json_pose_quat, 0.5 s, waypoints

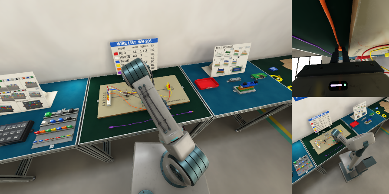R 477 -21 868, 12 -73 -67, 99 16 0, 11. Base. Camera -1 152 1604, 62 2 -78, 3 -100 0
{"arm": {"position": [0.477, -0.021, 0.868], "rotation": [0.310, 0.591, 0.697, -0.264], "gripper": 0.011}, "base": [0.000, 0.000, 0.000]}

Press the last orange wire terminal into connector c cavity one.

{"arm": {"position": [0.477, -0.027, 0.919], "rotation": [0.236, 0.636, 0.698, -0.230], "gripper": 0.005}}
